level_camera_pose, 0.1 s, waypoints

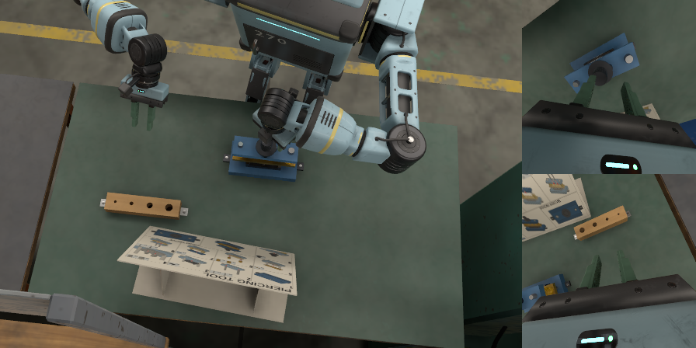R -243 1281 604, -14 82 -56, -96 1 26, 30. L 104 1291 569, 5 100 5, 70 0 -71, 47. Base. Camera 2349, 5 94 34, 100 -5 0
R439820401486582444404501526030 L526823392505600505570500429047 B500500500

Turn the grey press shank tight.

L528821391506599508581500441047
